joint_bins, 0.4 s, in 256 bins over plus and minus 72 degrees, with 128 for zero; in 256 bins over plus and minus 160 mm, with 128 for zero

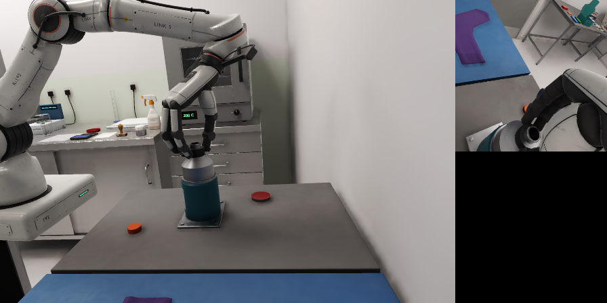R joints -9 34 70 -70 135 97, 608 2 184, 2 1 -100, -75 -66 -2, 34, tips 14 36 177, 31 91 179, 5 93 178, -17 86 173, -39 89 155. Torso joints 507. Base. Camera 823 -668 370, -19 94 -28, 98 18 -8

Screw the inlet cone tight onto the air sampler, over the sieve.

128 127 129 129 126 128 77 129 124 128 128 132 128 128 131 128 128 132 128 128 132 128 128 128 128 128
